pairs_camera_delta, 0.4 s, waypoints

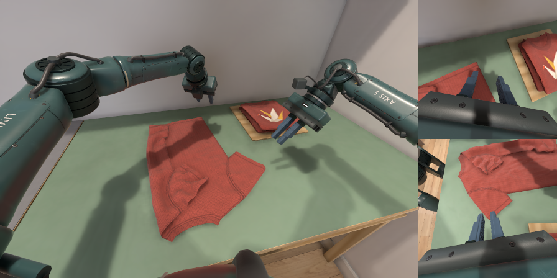R 204 -4 492, -59 72 36, -38 -64 67, 15. L -15 -159 673, 16 30 94, 96 17 -22, 42. Base. Head 11 39. Camera 440, 0 -78 -63

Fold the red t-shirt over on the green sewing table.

R: position x=-1 y=+0 z=+0 | L: position x=+0 y=+0 z=+0 rotation rx=+0.0 ry=+0.1 rz=-0.1 grip=-1 | base forward=+17 left=-29 turn_left=+0.9
